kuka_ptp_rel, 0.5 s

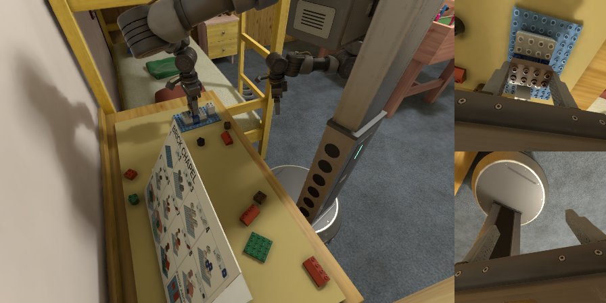R joints -2 -4 -53 97 -9 -110 20, 231 16 21, -11 -14 -98, 67 -74 3, 110. L joints 57 57 -89 106 -68 -24 31, 394 383 86, 0 0 -100, 97 -23 0, 62. Torso joints 857. Base. Camera -339 788 665, 54 -43 -72, -64 -77 -1

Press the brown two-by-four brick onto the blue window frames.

R: PTP_REL {A1 -0.03, A2 0.03, A3 0.06, A4 0.06, A5 -0.01, A6 0.01, A7 -0.06}
L: PTP_REL {A1 -0.45, A2 -0.22, A3 -0.11, A4 -0.60, A5 0.60, A6 -0.21, A7 -0.53}
L: GRIP(52.5)
